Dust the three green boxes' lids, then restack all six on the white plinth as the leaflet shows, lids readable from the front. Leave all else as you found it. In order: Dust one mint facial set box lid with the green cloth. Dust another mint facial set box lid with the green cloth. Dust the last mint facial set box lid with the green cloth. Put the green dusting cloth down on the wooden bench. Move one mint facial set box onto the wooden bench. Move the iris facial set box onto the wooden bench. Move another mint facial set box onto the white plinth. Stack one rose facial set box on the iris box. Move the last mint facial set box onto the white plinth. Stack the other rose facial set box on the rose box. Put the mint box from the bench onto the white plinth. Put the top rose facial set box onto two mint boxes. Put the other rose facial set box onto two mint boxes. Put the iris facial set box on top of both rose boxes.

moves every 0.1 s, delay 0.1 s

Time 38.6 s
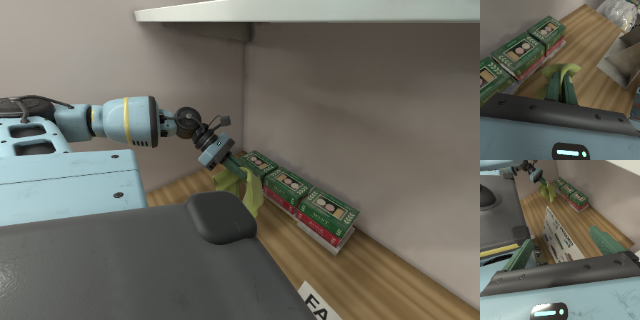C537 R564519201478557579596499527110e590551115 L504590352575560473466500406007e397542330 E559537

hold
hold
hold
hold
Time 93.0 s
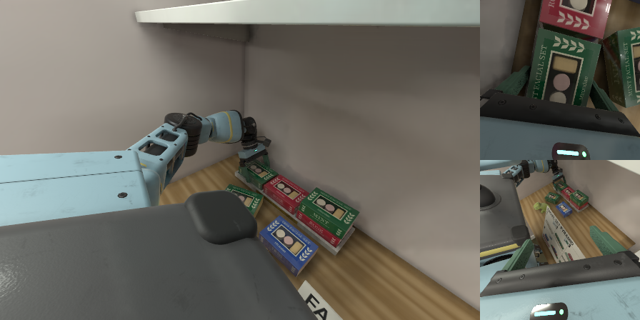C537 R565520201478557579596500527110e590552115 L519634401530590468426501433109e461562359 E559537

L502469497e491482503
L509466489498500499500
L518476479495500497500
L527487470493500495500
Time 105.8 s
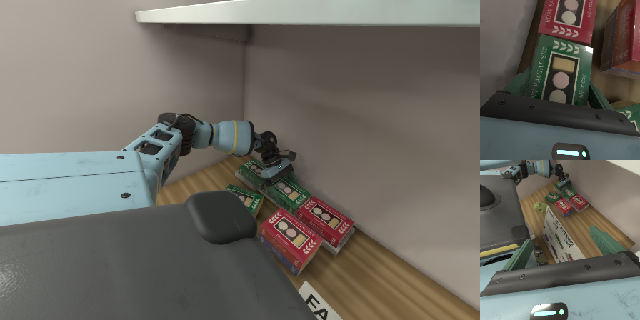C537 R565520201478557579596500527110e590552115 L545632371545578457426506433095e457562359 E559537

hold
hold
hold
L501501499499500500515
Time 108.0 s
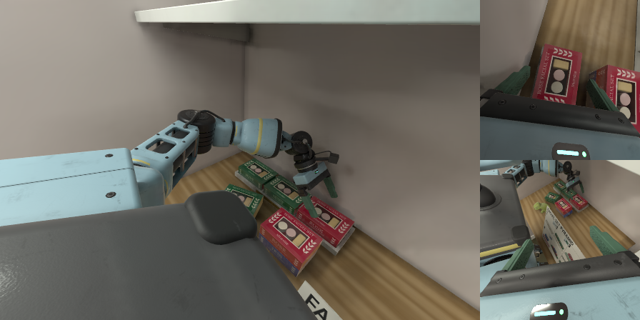C537 R564519201478557579596500527110e590551115 L568618346544575451426500433110e470559359 E559537

L507499493
hold
hold
L500500500
hold
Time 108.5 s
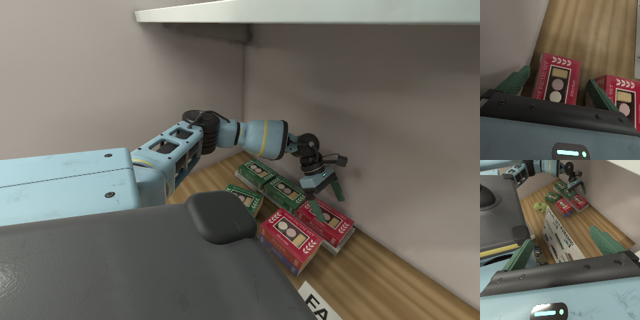C537 R564519201478557579596500527110e590551115 L571618344544575451426500433110e473559358 E559537

hold
L499512499500501501500
L498523498e504506498
L499526498
L500522500
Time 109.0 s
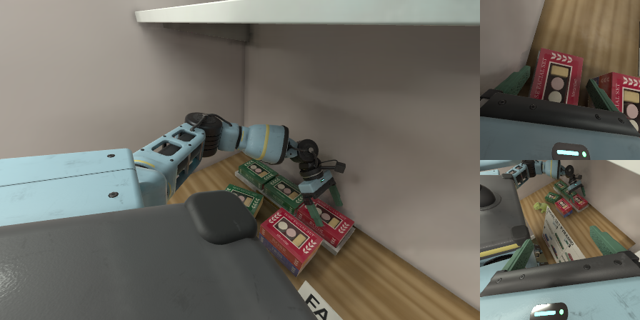C537 R565520201478557579596500527110e590552115 L571624343543575451425499434110e474561358 E559537

L499521500
L500519500
L500512500
hold
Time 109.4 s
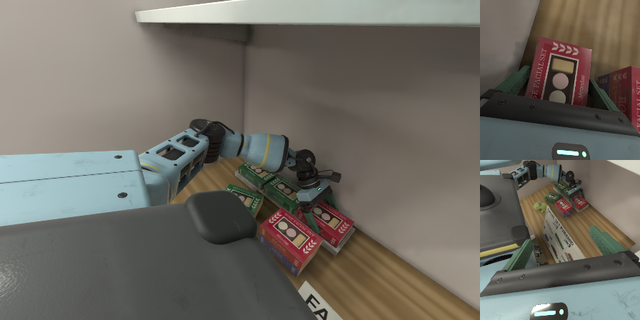C537 R565520201478557579596500527110e590552115 L571633343543576451425499434110e476565357 E559537

hold
L500499501500499500474
hold
L500500500500500500500
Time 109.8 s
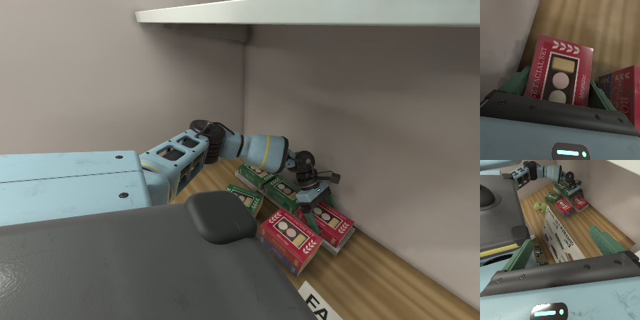C537 R565520201478557579596500527110e590552115 L571633343544575451426500433098e476566357 E559537

hold
hold
hold
L500483500
L500466500
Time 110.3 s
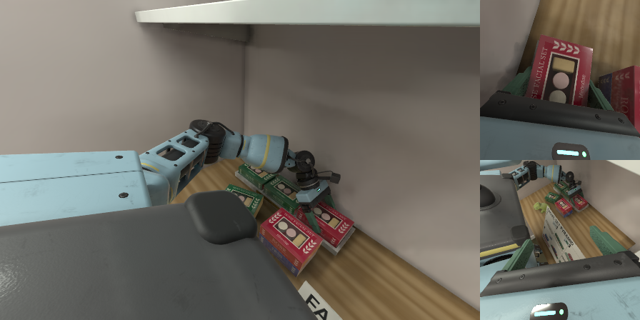C537 R565520201478557579596500527110e590552115 L571633343543576451426499433095e476566357 E559537

L501456501
L499458499
L495462497e490481504
L488470493
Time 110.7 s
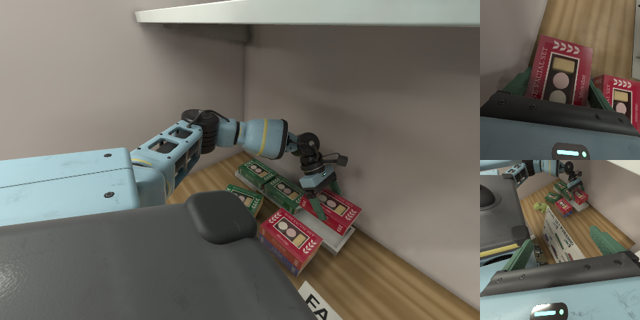C537 R565520201478557579596500527110e590552115 L571615343544575451426500433095e473559358 E559537

L475481487
L464491481
L458496478
L456498476
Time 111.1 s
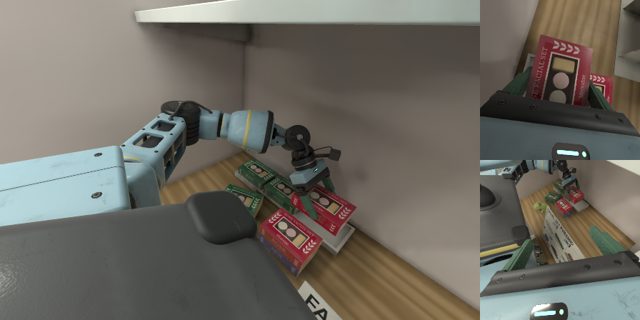C537 R564519201478557579596500527110e590551115 L559608336544575451426500433095e462554360 E559537

L455499475
L457500476
L469503483
L482507490
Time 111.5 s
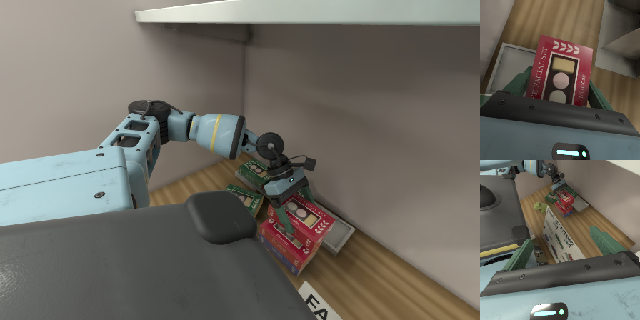C537 R564519201478557579596500527110e590551115 L541608326544575451426500433095e443553358 E559537

L493506496
L498502499
hold
hold
L500507500500499500500
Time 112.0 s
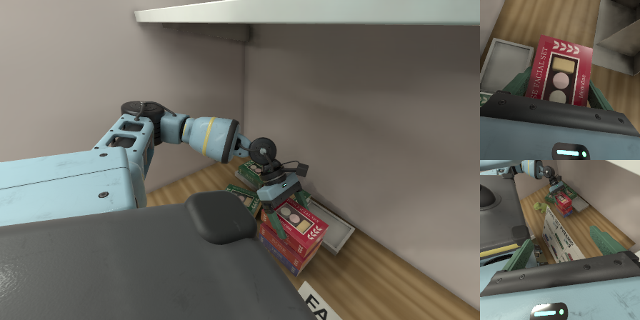C537 R564519201478557579596500527110e590551115 L538610324544575451425499433095e439553357 E559537

L500515500
L500515500500499500500
L500510501
L500505500
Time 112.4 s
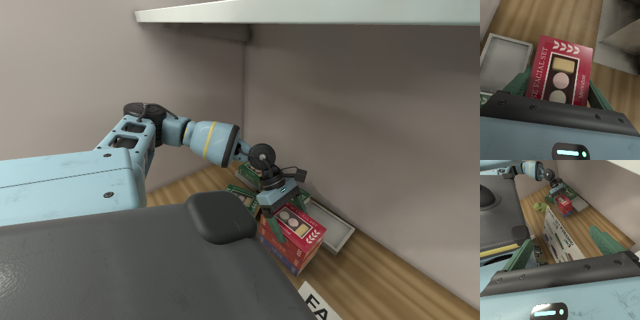C537 R564519201478557579596500527110e590551115 L538615324544575451426499432095e439554357 E559537

hold
hold
L500502500500500500514
hold
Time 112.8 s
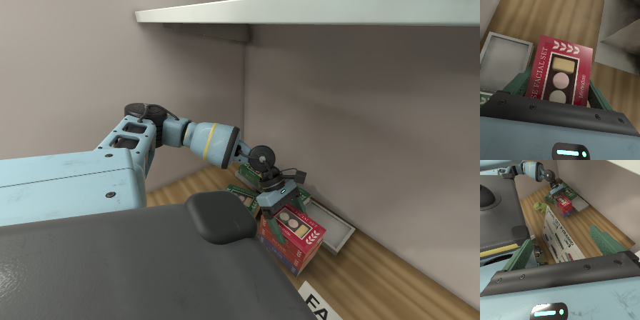C537 R564520201478557579596500527110e590551115 L538615324544575451426500432095e440554357 E559537

hold
hold
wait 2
L499482500
L497466503
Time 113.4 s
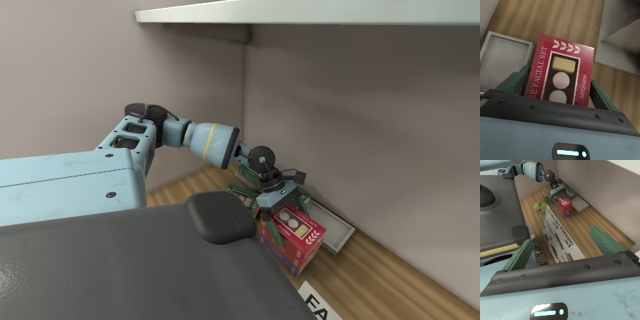C537 R564519201478557579596500527110e590551115 L538616324544575451426500432109e440555357 E559537

L490466512500497500500
L482475522500493500500
L474483532500491500500
L469491537500490500500
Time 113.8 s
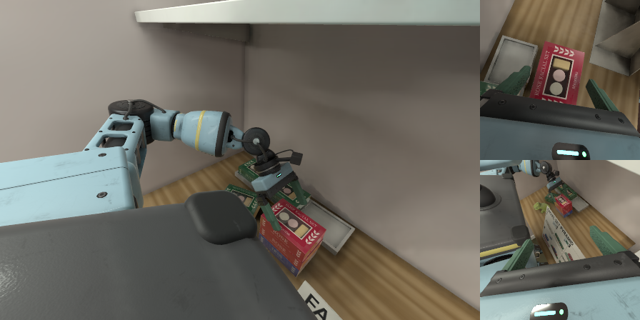C537 R564520201478557579596500527110e590551115 L533603329547575454430500429109e431551355 E559537

L467500538500489500500
L469508536500490500500e470499484
Re502502502 L471517535500491500500e476503486
L473525533500491500500
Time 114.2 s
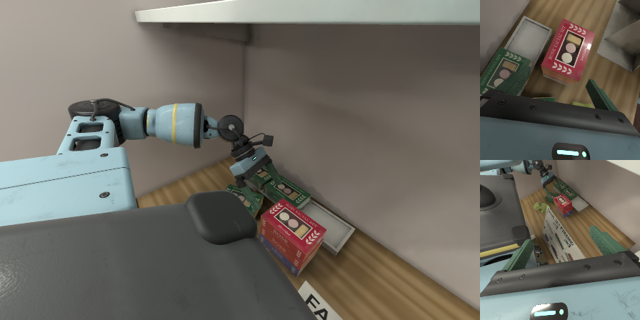C537 R564519201478557579596500527110e590551115 L519602345554575462442500419109e416549347 E559537

L474529532500491500500
L473535530500492501500
L478529526500493500500
L483523521500494500500
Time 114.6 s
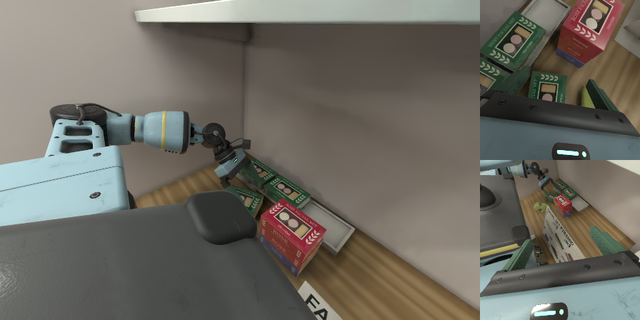C537 R564519201478557579596500527110e590552116 L507614358558575469453500412109e410550343 E559537

L490513513501496500500
L495507506
hold
hold
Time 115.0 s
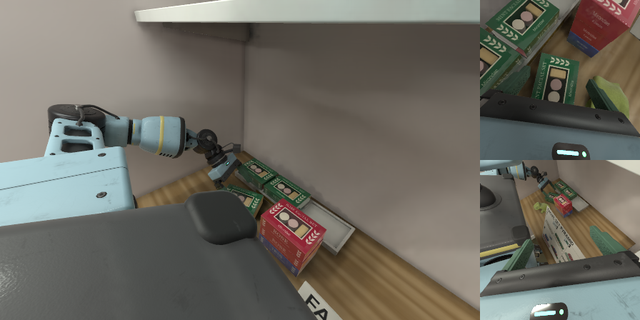C537 R564519201478557579596500527110e590552116 L502621365560575473458500409109e409550342 E559537

L500500500
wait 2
L500512501499499500500
L500523501
L500525501
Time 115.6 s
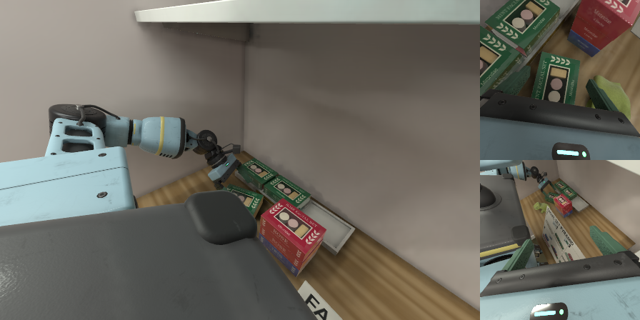C537 R564519201478557579596500527110e590552116 L502623365560575473459500409109e410550343 E559537

L500522500
L500521500
L500520500
L500512500
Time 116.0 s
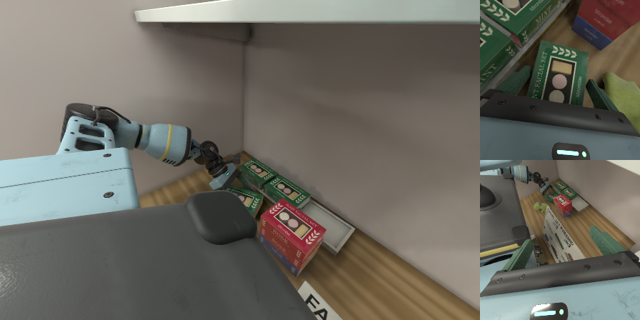C537 R564519201478557579596500527110e590552116 L502633365560575473459500409109e414551346 E559537

hold
hold
L500500500500500500474
L500500500
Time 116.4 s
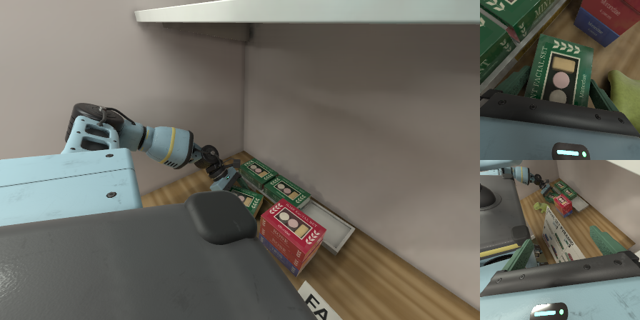C537 R564519201478557579596500527110e590552116 L502636365560575473459500409109e415552347 E559537

hold
hold
hold
hold
L500482500
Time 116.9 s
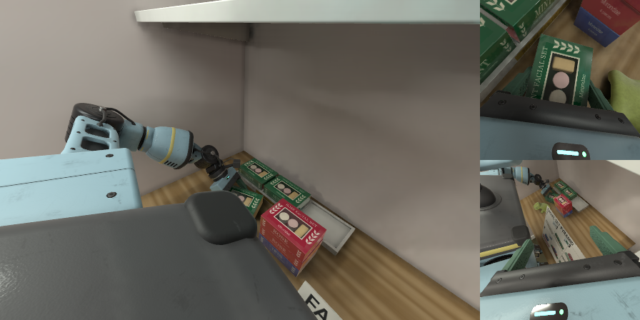C537 R564519201478557579596500527110e590552116 L502636365560575473459500409095e415552347 E559537

L500464500e483497490
L500455501e481497487
L500456500e485498489
L500456500
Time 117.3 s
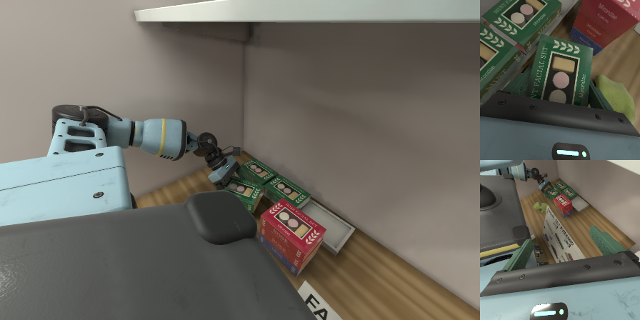C537 R564519201478557579596500527110e591552116 L502622365560575473459500409095e410551343 E559537

L501458500
L505461499
L511466497500501500500
L524478492500504500500
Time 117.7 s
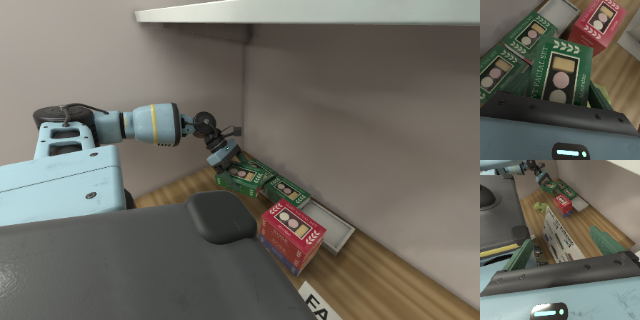C537 R564519201478557579596500527110e590552116 L503604365560575473459500409095e406549340 E559537

L537489487500507500500
L546496485500509500500
L549498485500509499500
L550499483500509499500
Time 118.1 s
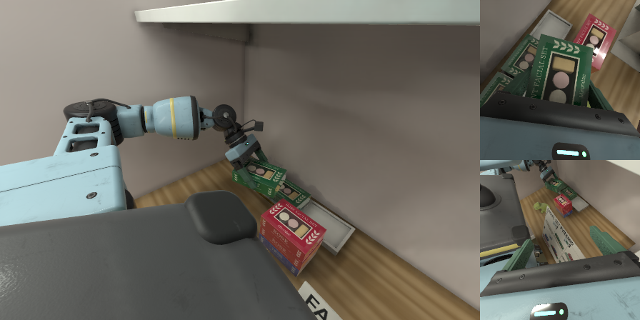C537 R564519201478557579596500527110e590552116 L520600360556575466449499414095e416549347 E559537

L549499483500508500500
L549499484500508500500
L549500484500508500500e550500514
L549500484500508499500e550499510
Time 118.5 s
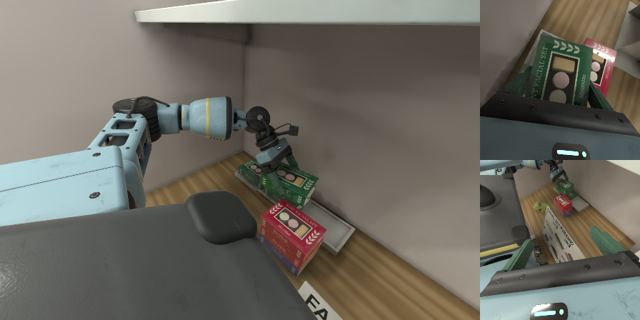C537 R564519201478557579596500527110e590552116 L541600353552575459439499421095e436551356 E559537

L549498484500508499500e553500507
L549499483500509500500e554501503
L546501484501508500500e552502500
L535502489501505499500
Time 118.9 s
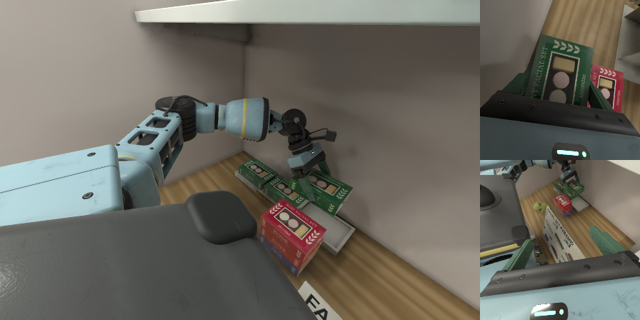C537 R564519201478557579596500527110e590552116 L563600346546575452429499430095e460551360 E559537

L519506494500503499500
L507503498
hold
hold
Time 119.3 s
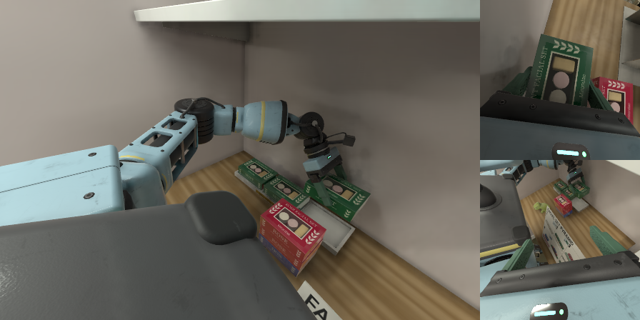C537 R564519201478557579596500527110e590551116 L571601343545575451426500433095e471552359 E559537

hold
L500513500502500500500
L500526500503500500500
L499531500503500500500
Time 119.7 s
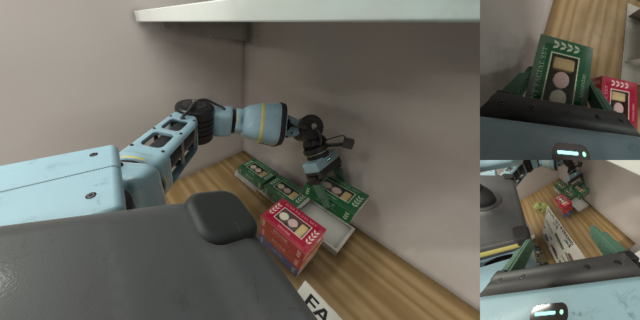C537 R564519201478557579596500527110e590551116 L570606344544576452426501433095e471552359 E559537

L500529501504500499500
L500529500504500499500
L499530500504501499500
L499530501503500499500e503508498
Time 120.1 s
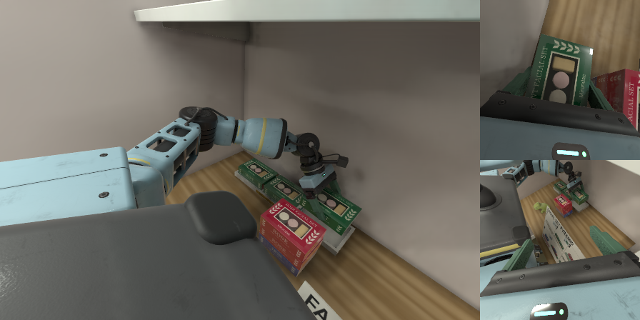C537 R564519201478557579596500527110e590551116 L571619344545578456426505433095e472557359 E559537

L500528501503500499500
L500520500
L499514499501500500500
L500506498
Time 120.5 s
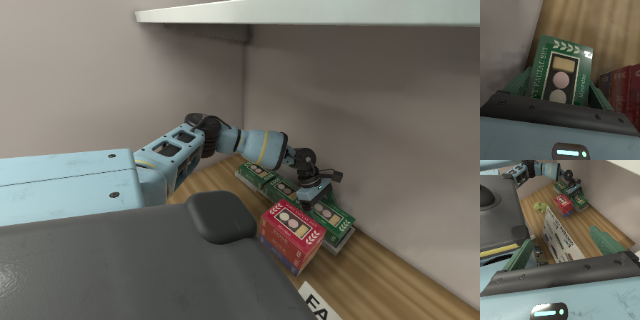C537 R565520201478557579596500527110e590552116 L571630344545579459426508434095e473562358 E559537

L500502497
L500500495
L500500495499500500500
L500505498494500501500
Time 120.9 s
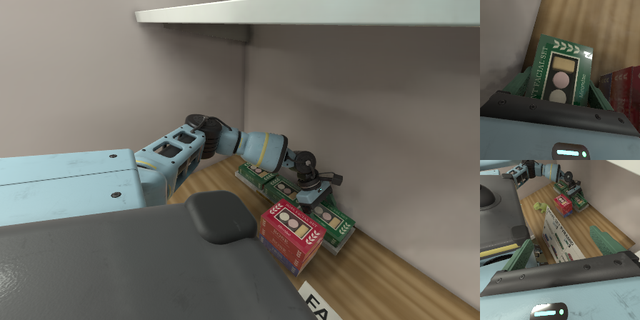C537 R565520201478557579596500527110e590552116 L571631342546579459426508434095e474562358 E559537

L500508501489500502500
L500507501492500502500
L501503500498500501500
hold
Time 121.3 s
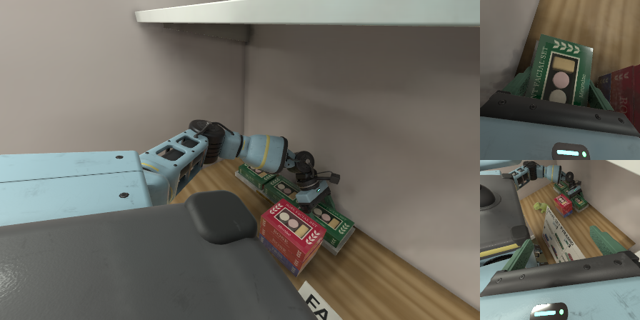C537 R565520201478557579596500527110e590552116 L571633343544575451426500433095e476566357 E559537

hold
L500502499500500500514
hold
hold
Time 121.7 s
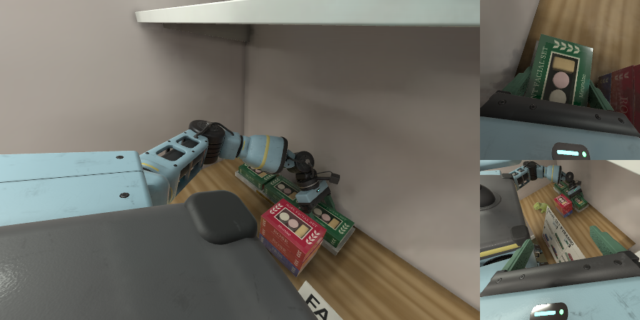C537 R565520201478557579596500527110e590552116 L571633343544575451426500433102e476566357 E559537

hold
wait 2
L500482501
L500463501
L500454501
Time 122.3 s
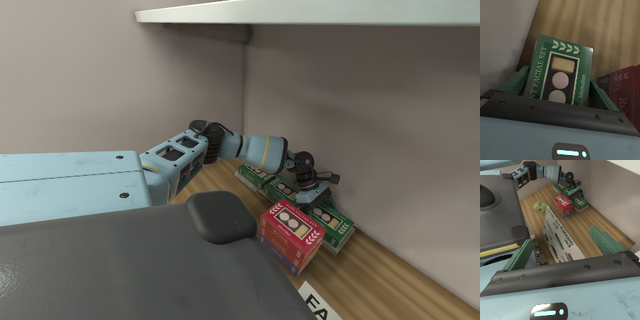C537 R564520201478557579596500527110e590552116 L570631342544575450426499433109e475565357 E559537

L500457500
L500457499e494479503
L497460498
L488466494498500499500
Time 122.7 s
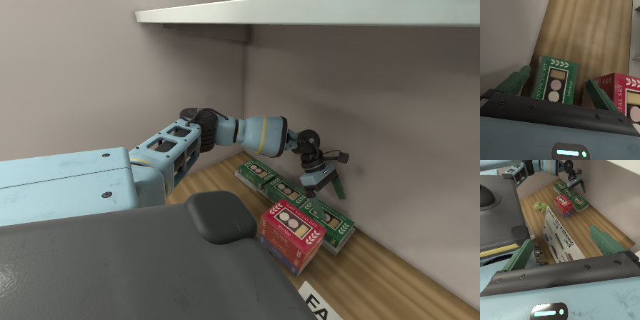C537 R565520201478557579596500527110e590552116 L571612342544575451426500433109e472557359 E559537

L477477488496500497500
L466487483495500495500
L457494478493500494500
L453498475492500494500
